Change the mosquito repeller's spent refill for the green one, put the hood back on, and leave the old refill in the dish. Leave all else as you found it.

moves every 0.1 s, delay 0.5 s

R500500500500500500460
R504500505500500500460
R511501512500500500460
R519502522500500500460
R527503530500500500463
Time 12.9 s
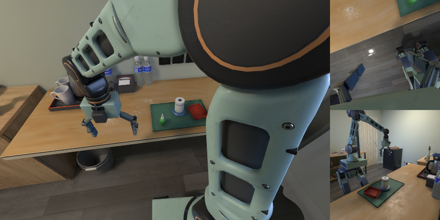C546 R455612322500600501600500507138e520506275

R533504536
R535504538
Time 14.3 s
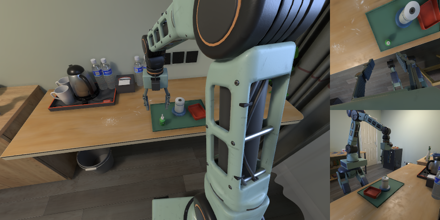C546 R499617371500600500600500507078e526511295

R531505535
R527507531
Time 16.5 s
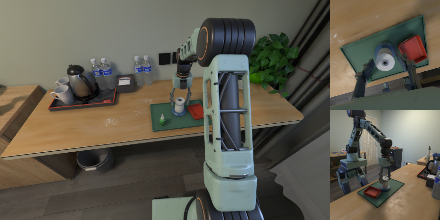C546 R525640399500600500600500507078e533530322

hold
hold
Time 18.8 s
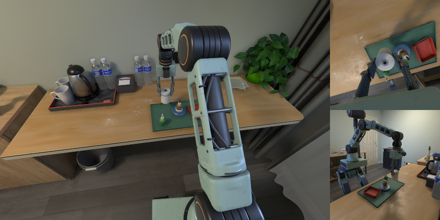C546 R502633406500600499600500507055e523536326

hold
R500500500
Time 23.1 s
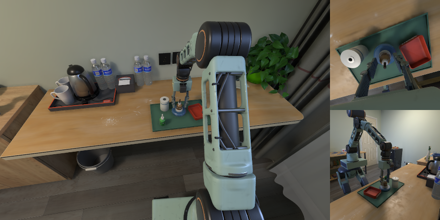C546 R525646399500600500600500507056e533532324

hold
hold
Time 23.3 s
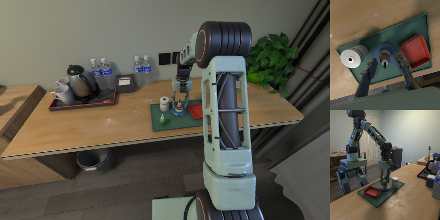C546 R525646399500600500600500507056e533532324

hold
hold
R500496500
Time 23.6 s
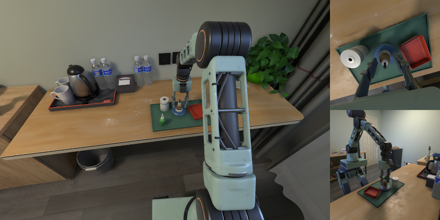C546 R525646399500600500600500507050e533532324

R500489500
R501479500
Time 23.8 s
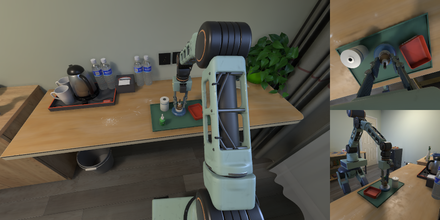C546 R525646399500600500600500507034e533532324

R502471500
R509470499
R519477498
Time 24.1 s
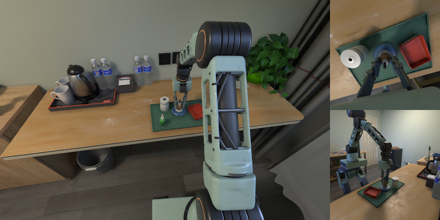C546 R525646399500600500600500507033e533532323

R531489497
R541501496
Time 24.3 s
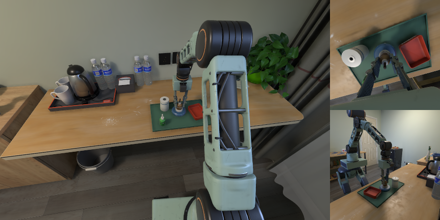C546 R525643399500600500600500507033e533530322

R544512496
R542517496
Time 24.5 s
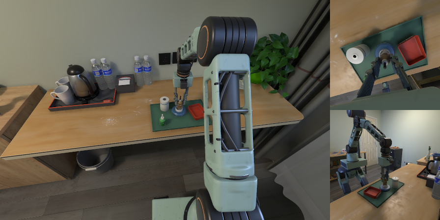C546 R525636399500600501600500507033e534528319

R534516496
R524512497
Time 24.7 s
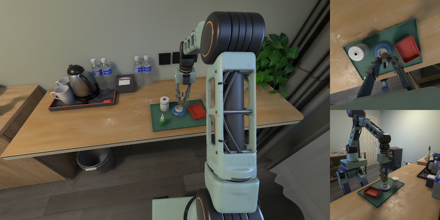C546 R531631399500600501600500507033e536526318

R514508498
hold
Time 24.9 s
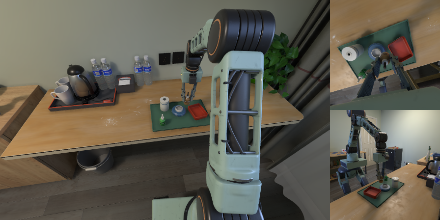C546 R540633398500600500600500507033e540527318

hold
hold
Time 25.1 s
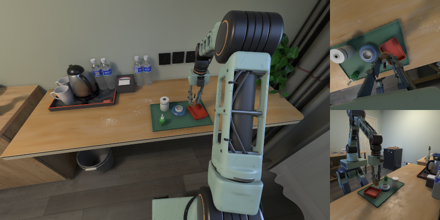C546 R549636397500600500600500507033e544528319

hold
R500509500
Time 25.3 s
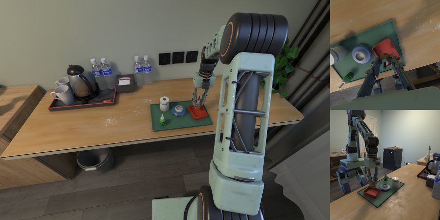C546 R553639396499600500600501507033e545528319

R500517500
R500521500
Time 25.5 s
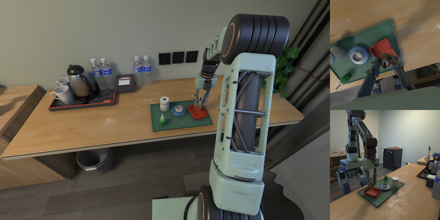C546 R554639396500600500600500507033e545528319

R500519501
R500515500
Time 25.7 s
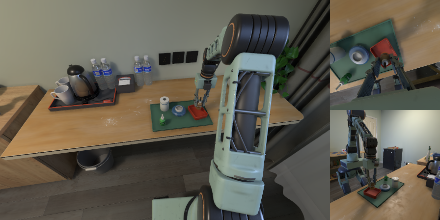C546 R554639396500600500600500507033e545528319

R500510500
hold
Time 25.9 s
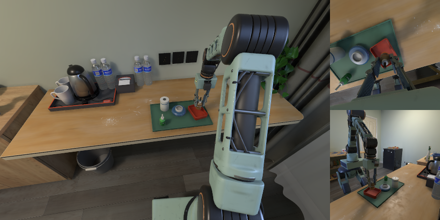C546 R554642396500600500600500507033e545530321

hold
hold
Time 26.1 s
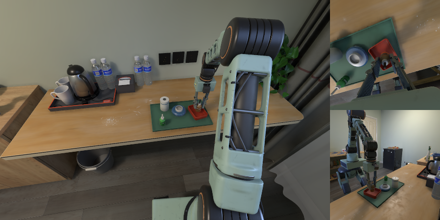C546 R554646396500600500600500507033e546531322

R500500500500500500514
hold
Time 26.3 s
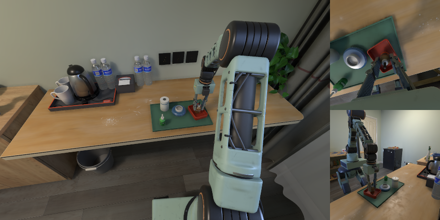C546 R554649396500600500600500507033e546532323

hold
hold
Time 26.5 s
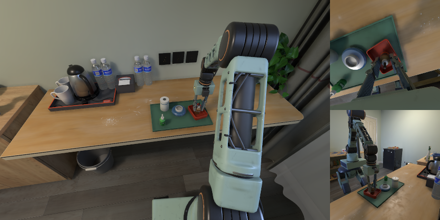C546 R554650396500600500600500507033e546532323

hold
hold
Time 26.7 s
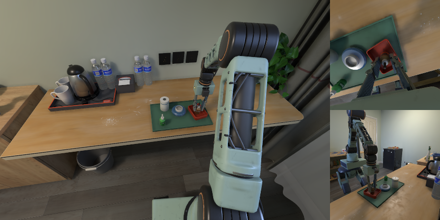C546 R554650396500600500600500507034e546532323

R500494500
R500484500
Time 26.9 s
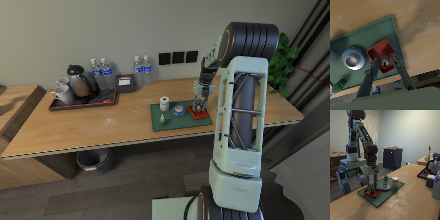C546 R554650396500600500600500507048e546532323

R498472499
R495461498
R485458494499500500508
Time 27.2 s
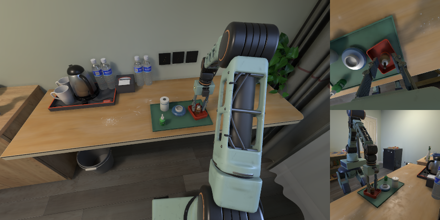C546 R554650396500600500600500507048e546532323

R472464489
R461474485
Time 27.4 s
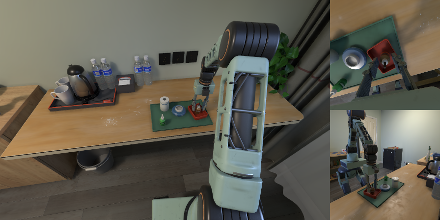C546 R554647396500600500600500507048e546531322

R455483482500500500500
R452491481
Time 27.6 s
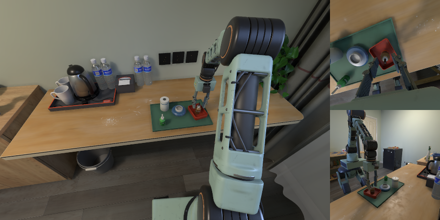C546 R553639396500600501600500507048e545528319

R451497480
R452502480
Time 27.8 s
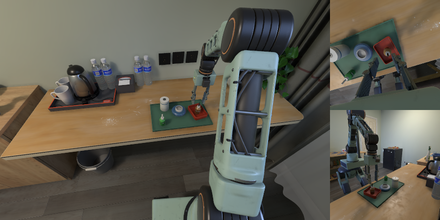C546 R547630394500600500600500507048e542524314

R451505480
R453507481
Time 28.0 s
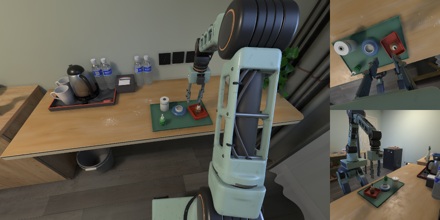C546 R538626390500600500600500507048e538520310

R456510483
R464512486
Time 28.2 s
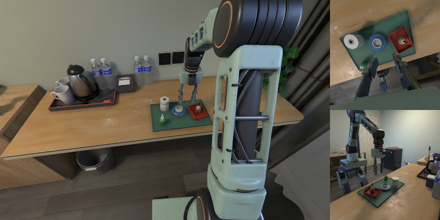C546 R527625385500600501600500507056e534518307

R476512490
R487509494
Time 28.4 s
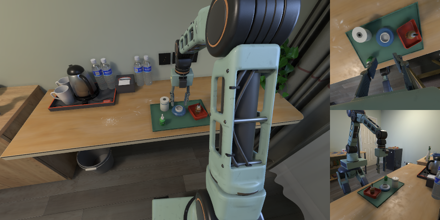C546 R516627381500600500600500507056e530516304

hold
R499500500
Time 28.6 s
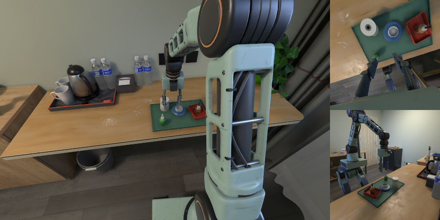C546 R506629377500600500600500507056e527516303

hold
R500500500
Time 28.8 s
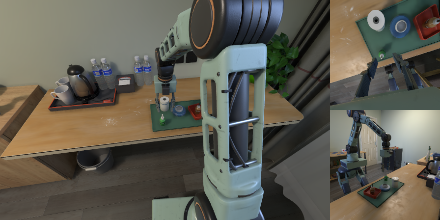C546 R501631375500600500600500507056e525516304

R500507500
R499518500
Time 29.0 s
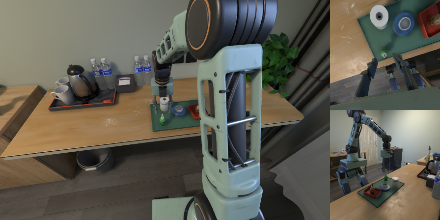C546 R499632374500600500600500507056e524516304

R499530499
R499537499
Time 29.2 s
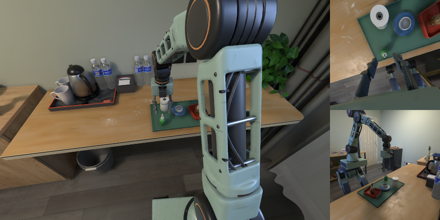C546 R499632374500600500600500507056e524516304

R500535500
R500528500
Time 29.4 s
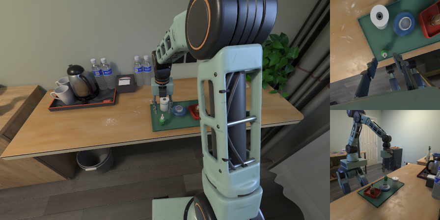C546 R499633374500600500600500507056e524517304

R500517500
R500508500
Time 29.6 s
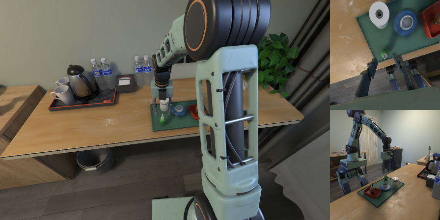C546 R499639374500600500600500507056e523519307

hold
hold
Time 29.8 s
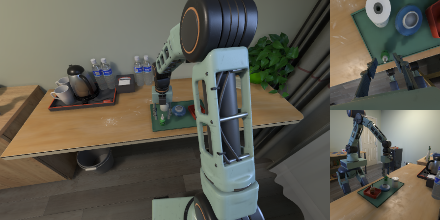C546 R499648374500600500600500507056e522522311

R500499500500500500476
hold
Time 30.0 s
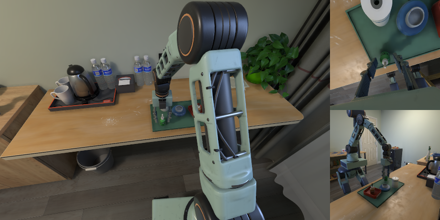C546 R499652374500600500600500507056e521523313

hold
hold
